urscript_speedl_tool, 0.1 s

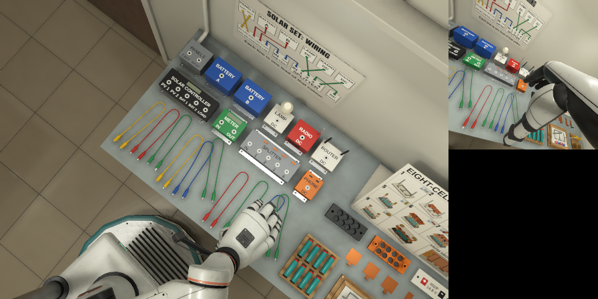R 54 1102 -32, 0 100 0, 72 0 70, 136, tips 21 -15 175, 30 148 177, 6 149 178, -18 150 173, -40 147 146. Base. Camera 1404, 1 99 16, 100 -1 0

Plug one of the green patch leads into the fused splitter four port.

speedl(in_tool([0.004, -0.002, -0.001, 0.00, 0.00, 0.00]), a=5)
rq_move(0)
set_thumb([0.000, 0.000, 0.000])
set_index([0.000, 0.000, 0.000])
set_middle([0.000, 0.000, 0.000])
set_ring([0.000, 0.000, 0.000])
set_little([0.000, 0.000, 0.000])
set_base([0.035, -0.244, 0.00])
